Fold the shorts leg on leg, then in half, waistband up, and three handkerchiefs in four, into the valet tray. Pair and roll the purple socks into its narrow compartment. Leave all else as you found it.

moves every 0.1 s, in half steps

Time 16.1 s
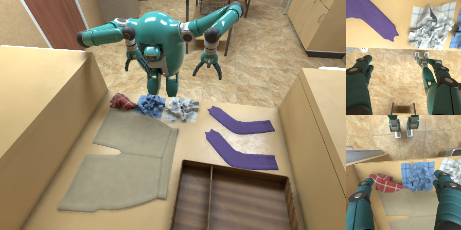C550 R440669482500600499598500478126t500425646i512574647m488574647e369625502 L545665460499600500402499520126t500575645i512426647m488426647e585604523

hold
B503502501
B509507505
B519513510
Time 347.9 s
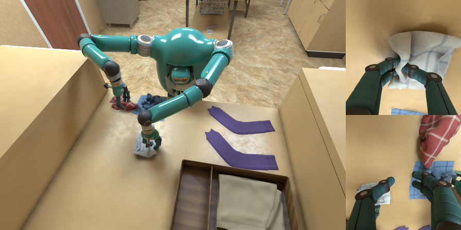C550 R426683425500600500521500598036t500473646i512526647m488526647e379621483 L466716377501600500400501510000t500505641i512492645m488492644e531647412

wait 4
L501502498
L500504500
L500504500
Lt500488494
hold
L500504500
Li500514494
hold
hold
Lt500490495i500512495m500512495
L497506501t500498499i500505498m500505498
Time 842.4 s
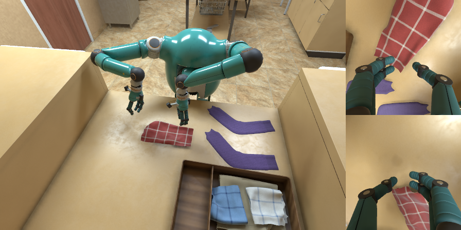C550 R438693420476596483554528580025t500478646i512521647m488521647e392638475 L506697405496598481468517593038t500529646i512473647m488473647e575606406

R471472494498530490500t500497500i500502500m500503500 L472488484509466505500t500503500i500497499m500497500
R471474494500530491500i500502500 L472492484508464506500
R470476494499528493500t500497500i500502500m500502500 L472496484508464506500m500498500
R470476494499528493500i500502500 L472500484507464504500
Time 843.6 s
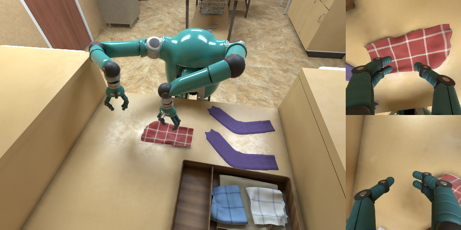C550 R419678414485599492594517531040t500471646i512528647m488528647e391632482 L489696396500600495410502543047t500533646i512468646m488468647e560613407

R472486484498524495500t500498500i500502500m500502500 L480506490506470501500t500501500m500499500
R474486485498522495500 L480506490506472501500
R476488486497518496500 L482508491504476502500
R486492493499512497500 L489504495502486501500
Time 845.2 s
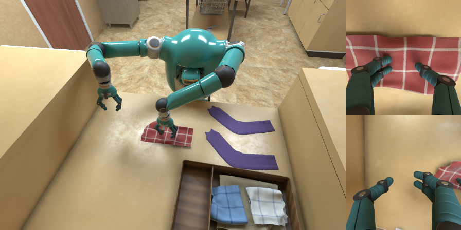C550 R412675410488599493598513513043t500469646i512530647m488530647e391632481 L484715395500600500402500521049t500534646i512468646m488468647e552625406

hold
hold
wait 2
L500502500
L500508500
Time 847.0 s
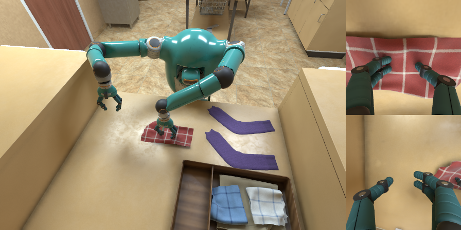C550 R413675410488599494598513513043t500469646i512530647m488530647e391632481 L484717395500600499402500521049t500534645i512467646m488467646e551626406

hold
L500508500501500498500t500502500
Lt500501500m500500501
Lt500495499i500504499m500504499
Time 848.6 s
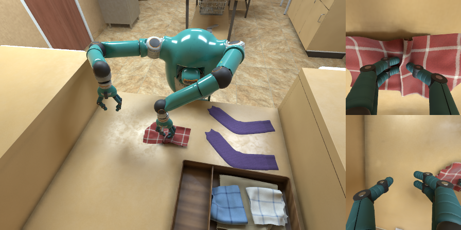C550 R413675410488599493598513513043t500469646i512530647m488530647e391632481 L484717395503600499402503521014t500515643i512484645m488484645e550627406

L502512501t500507503i500496502
L502510501501500498500t500500501i500502500m500501500
Lt500492498i500508498m500507498
L502510501t500484493i500514495m500513495
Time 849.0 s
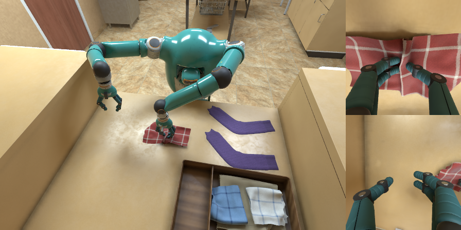C550 R412675410488599494598513513043t500469646i512530647m488530647e391632481 L484718395503600499402503521008t500511642i512487644m488486644e549627406

L503508499499500497500t500483493i500515495m500515495
Lt500487494i500512496m500512496
L500506500501500498500
L500508500501502498500t500490496i500510496m500512496
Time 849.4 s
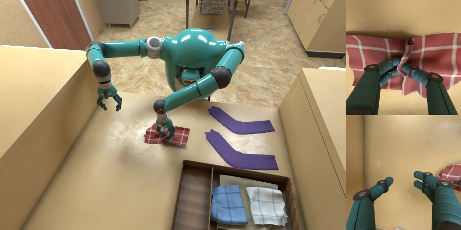C550 R413674410488599493598513513043t500469646i512530647m488530647e391632481 L484718395505600499402505521000t500505640i512492643m488490644e549627407

L500510500t500490496i500510496
hold
Lt500489495i500511496m500513495
L500510500501500498500
hold
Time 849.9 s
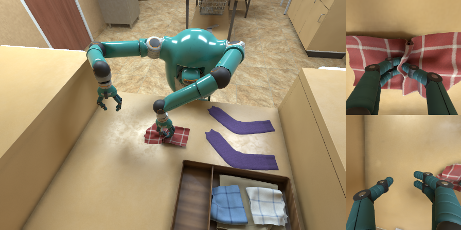C550 R413675410488599493598513513043t500469646i512530647m488530647e391632481 L484717395505600499402505521000t500505640i512492644m488490644e548628407

Li500512495
hold
Lt500488495
hold
L502508501m500514495
Lt500488494
Li500513494m500515494
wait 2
L500496500
L500482500498498499500
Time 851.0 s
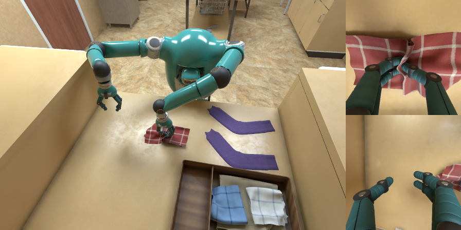C550 R413675410488599493598513513043t500469646i512530647m488530647e391632481 L484717395506600499402506521000t500504641i512492644m488492644e548627407

L501470498t500488493i500513494
L502462501
L502462501
L500462500
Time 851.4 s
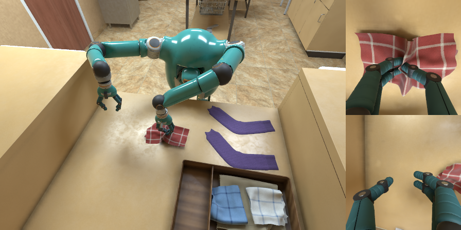C550 R413674410488599493598513513043t500469646i512530647m488530647e391632481 L485709395506600498402506520000t500504641i512493644m488492644e550622407

L500466500
L500468500
L500482500
hold
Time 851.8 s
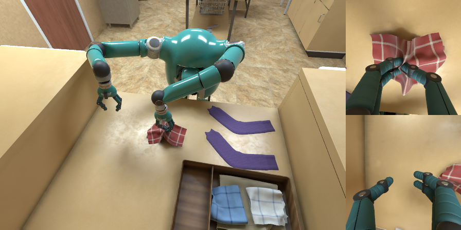C550 R412674410488599493598513513043t500469646i512530647m488530647e391632481 L485703395506600498402506520000t500504641i512493644m488493644e551619408

Lt500487494
L500500500
hold
Lt500487493i500513494m500514494
Li500514494
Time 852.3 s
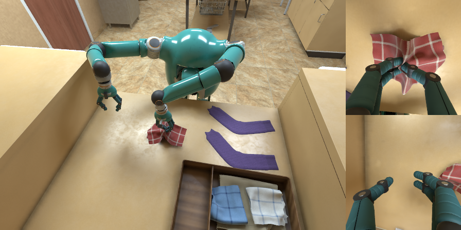C550 R412675410488599493598513513043t500469646i512530647m488530647e391632481 L485703395506600498402506521000t500503641i512493645m488492645e551619408

hold
hold
Lt500486492
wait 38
L502488501499498502500
L503474499498496504500
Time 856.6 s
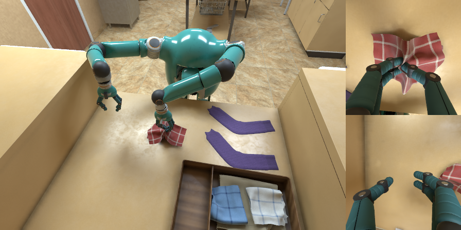C550 R412675410488599494598513513043t500469646i512530647m488530647e391632481 L485702395505600498402505519000t500504642i512493645m488493645e551618408

L504462497496496504500
L506458496496494504500
L510452494496494504500
L511448492495492506500
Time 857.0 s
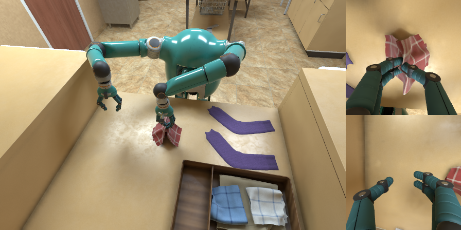C550 R412675410488599493598513513043t500469646i512530647m488530647e391632481 L486693394502600495401503516000t500504642i512493645m488493645e555612408

L513446491495490506500
L516446490495486506500e529458510
L521446490495480506500
L524446488494476504500
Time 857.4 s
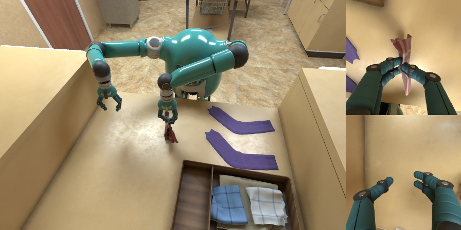C550 R412675410488599493598513513043t500469646i512530647m488530647e391632481 L490680392498599490400498503000t500504642i512493645m488493645e562603410

L527450487494474504500
L528454485494476504500
L528460485494478504500m500514493
L527464487496480504500
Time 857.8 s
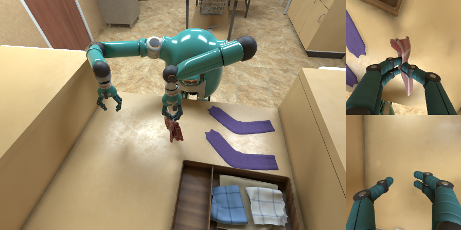C550 R412675410488599494598513513043t500469646i512530647m488530647e391632481 L496671388497599485401495486000t500504642i512493645m488493645e568597412

L523470489496484503500
L520478492496488503500
L512488495497492501500
hold
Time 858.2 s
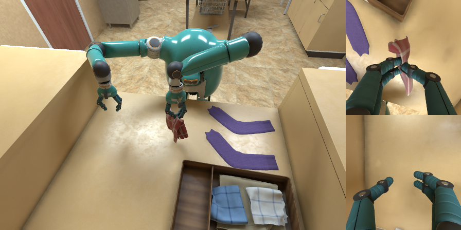C550 R413675410488599493598513513043t500469646i512530647m488530647e391632481 L499667387497598482403493478000t500504642i512493645m488493645e573594414

hold
hold
hold
hold
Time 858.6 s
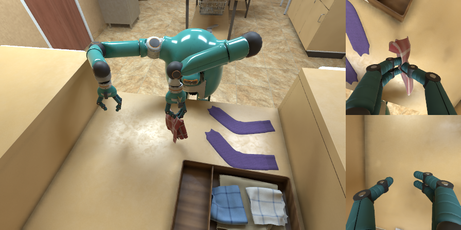C550 R412675410488599494598513513043t500469646i512530647m488530647e391632481 L499667387497598482403493478000t500504642i512493645m488493645e573594414

hold
hold
hold
L507498495501496503500
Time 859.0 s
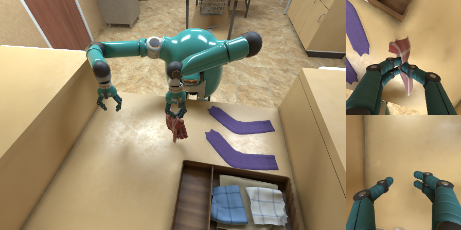C550 R412675410488599493598513513043t500469646i512530647m488530647e391632481 L499667387497598482403493478000t500504642i512493645m488493645e573594414

L514496489500492504500
L521496486500490504500
L524494483499488506500
L529492479499486506500
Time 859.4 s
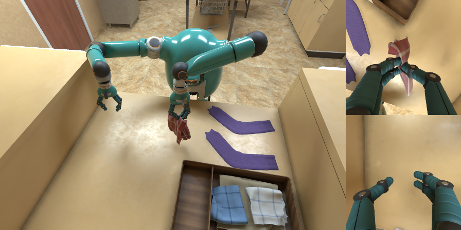C550 R412675410488599493598513513043t500469646i512530647m488530647e391632481 L504666383494598482405489470000t500504642i512493645m488493645e577593413

L533492474501484507500
L537492472500482509500e538494506
L540492471500480509500e540494505
L542490470499480511500
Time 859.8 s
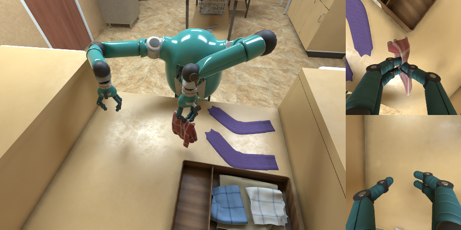C550 R412675410488599493598513513043t500469646i512530647m488530647e391632481 L512664377491598481411483457000t500504642i512493645m488493645e585593414

L544492466499478511500
L549494462499476511500
L549494460501476512500
L552494459501476512500
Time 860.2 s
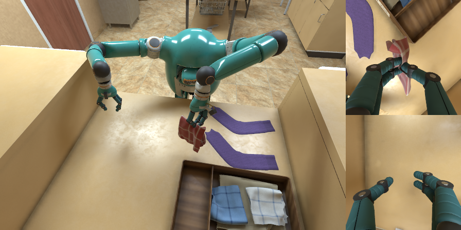C550 R412675410488599494598513513043t500469646i512530647m488530647e391632481 L520662370486597479420476444000t500504642i512493645m488493645e596594414

L555496458499474511500
L555496458498474513500i500514493
L556498457500476513500e543508508
L557500455503476513500
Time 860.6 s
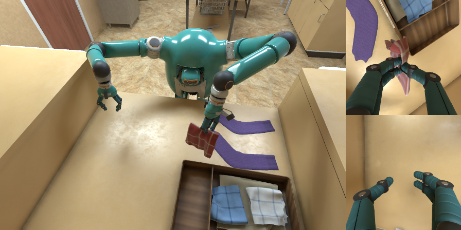C550 R412675410488599494598513513043t500469646i512530647m488530647e391632481 L534662360481595476436469429000t500504642i512493645m488493645e606596415

L555500454503476513500
L555500454504476511500
L557500455504478511500
L555500454504478511500
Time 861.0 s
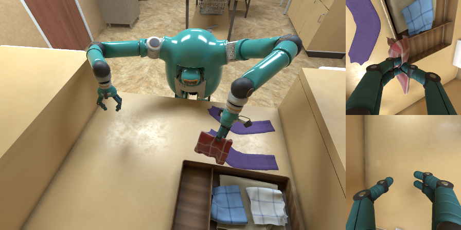C550 R412675410488599493598513513043t500469646i512530647m488530647e391632481 L546662350477594475452466419000t500504642i512493645m488493645e613599416

L555502454503478513500
L551502456504478511500
L551504456504480511500
L548504459504482511500
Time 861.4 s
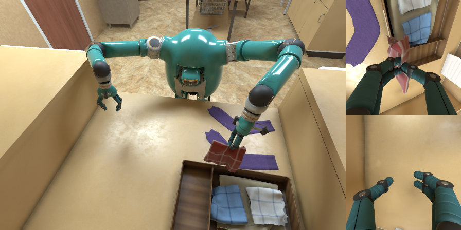C550 R412675410488599493598513513043t500469646i512530647m488530647e391632481 L556662340473593474469466412000t500504642i512493645m488493645e617604416

L547504461503482508500e509510500
L542504465503482508500e504508497
L537504467503484508500
L533504470501486507500
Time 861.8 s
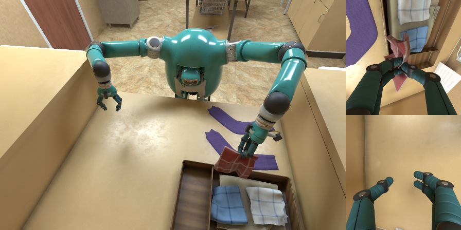C550 R412675410488599493598513513043t500469646i512530647m488530647e391632481 L565663333471592472482466408000t500504642i512493645m488493645e618606415

L529504474502488505500
L524502479502490505500
L520504483500494504500
L512502490499496502500
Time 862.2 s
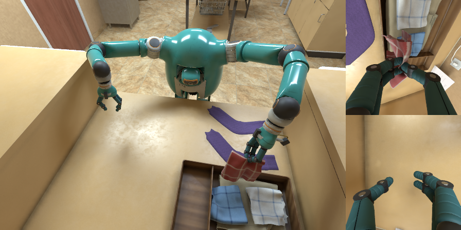C550 R412675410488599494598513513043t500469646i512530647m488530647e391632481 L570664328469591471489466407000t500504642i512493645m488493645e619609414

hold
L500500500
hold
hold
hold
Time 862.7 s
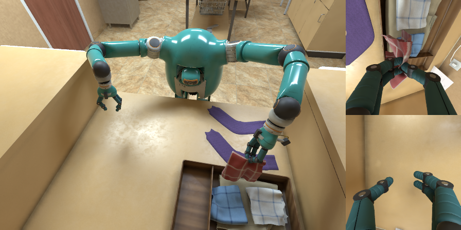C550 R412675410488599493598513513043t500469646i512530647m488530647e391632481 L570664328470591471489466407000t500503642i512493645m488493645e619609414

hold
hold
L500500500502500501500
hold
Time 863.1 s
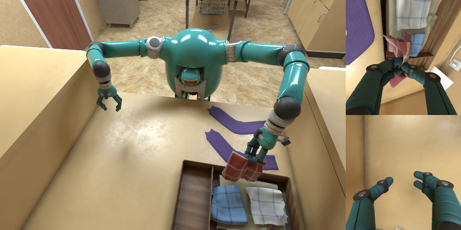C550 R412675410488599493598513513043t500469646i512530647m488530647e391632481 L570664328469591471490467406000t500504642i512493645m488493645e619609414

hold
hold
hold
L500514500498500499500
L498528499
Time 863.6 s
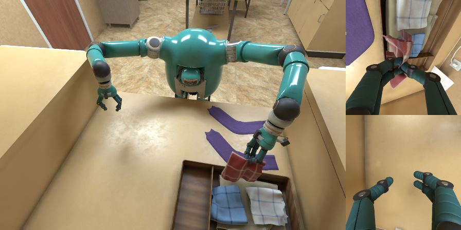C550 R412675410488599493598513513043t500469646i512530647m488530647e391632481 L570666328470591471489466407000t500503642i512493645m488493645e619609414

L499536497496500498500
L500534496
L501534494496498500500
L497534492496498500500
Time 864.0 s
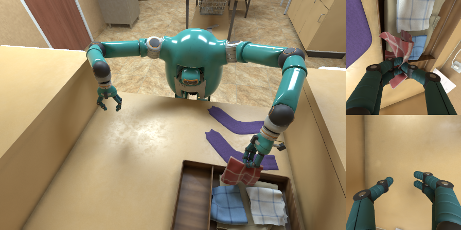C550 R412675410488599493598513513043t500469646i512530647m488530647e391632481 L570673327470590468490464407000t500503642i512493645m488493645e620612413

L497532487495498497500
L494530481495498497500
L491528473492498498500
L489526468490500497500
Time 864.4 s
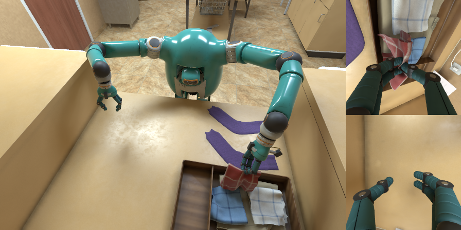C550 R412675410488599494598513513043t500469646i512530647m488530647e391632481 L568680322472589463490459409000t500503642i512493645m488493645e618615411

L490526466491500495500
L489526468491498495500
L489524468489498495500
L491526469489498495500
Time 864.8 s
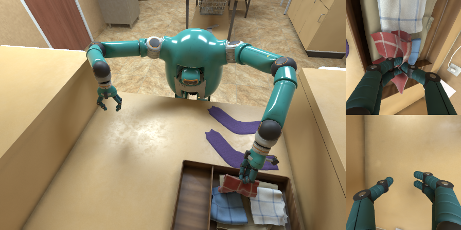C550 R412675410488599494598513513043t500469646i512530647m488530647e391632481 L566685315476587457489454412000t500503642i512493645m488493645e613618407

L492526467489498495500e470512485
L491524464489498495500
L490524466489498495500
L491528469488498494500
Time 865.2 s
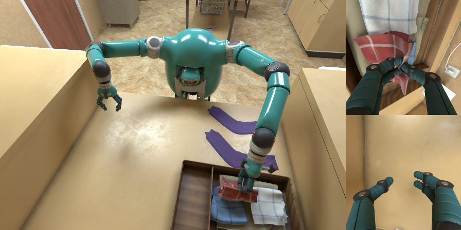C550 R412675410488599494598513513043t500469646i512530647m488530647e391632481 L565691308480585450488448416000t500503642i512493645m488493645e606622404

L490524470486498493500
L490524470486500493500
L492524471487500495500
L492524471487498495500
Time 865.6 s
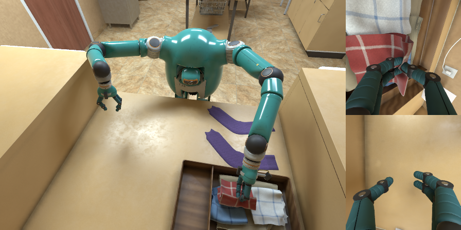C550 R412675410488599494598513513043t500469646i512530647m488530647e391632481 L563696301484580442486440421000t500503642i512493645m488493645e601626401

L492522471485498495500
L491520473487500495500
L494516472487500498500
L497514476487500498500
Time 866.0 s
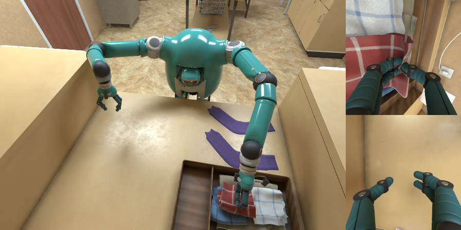C550 R412675410488599493598513513043t500469646i512530647m488530647e391632481 L561700295486574435485433427000t500503642i512493645m488493645e596631400

L498508486
L499500493
hold
hold
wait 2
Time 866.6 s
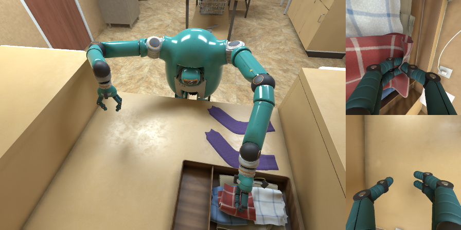C550 R412675410488599493598513513043t500469646i512530647m488530647e391632481 L561701294486573433484432429000t500503641i512493645m488493645e594633399

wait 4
L499498497497500501500t500489495i500512495m500512495
L498498495495500502500t500499499i500504498m500504498
L499498493t500511503i500493501m500493501
L498496495496500500500t500512504i500493502m500493501
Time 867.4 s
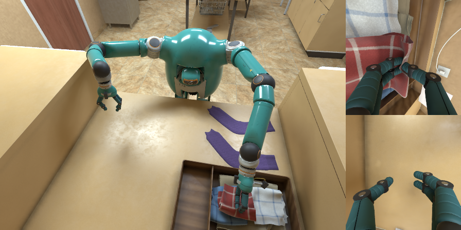C550 R412675410488599493598513513043t500469646i512530647m488530647e391632481 L561700293486571431485430430000t500506642i512492645m488492645e594633399

L498496495496500500500t500518504i500486502m500486502
L499496493495500502500t500508502i500494501m500494501
L499498493t500508500i500492500m500492500
L499498493496500500500t500502500i500497500m500497500
